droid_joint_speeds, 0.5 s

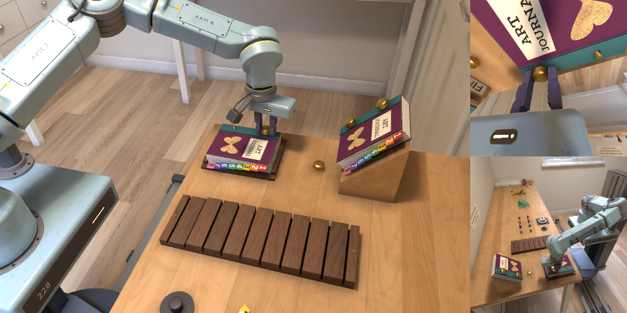R joints -80 67 -65 85 -92 -82 128, 470 426 58, 0 1 -100, -98 18 0, 23. Torso joints 494. Base. Camera 653 -278 611, -26 70 -66, 95 29 -6

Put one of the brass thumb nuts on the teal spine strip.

[0.01, 0.00, 0.02, -0.04, -0.02, 0.00, 0.86, 1.00, 0.000, 0.000, 0.000, 0.000]
